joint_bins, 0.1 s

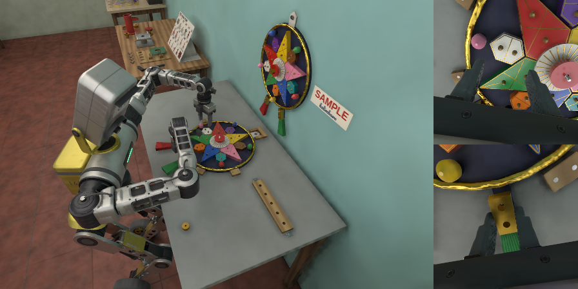R joints 89 -16 -88 89 -90 92 66, 275 163 44, -1 0 -100, 63 -78 -1, 25. L joints 122 79 -113 112 98 -95 77, 370 378 98, 0 0 -100, 72 -70 0, 57. Torso joints 292. Base. Camera 433 -613 900, 0 71 -70, 100 0 0

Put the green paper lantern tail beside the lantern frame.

127 128 127 128 127 127 128 54 128 128 128 128 128 128 128 132 128 128 128 128
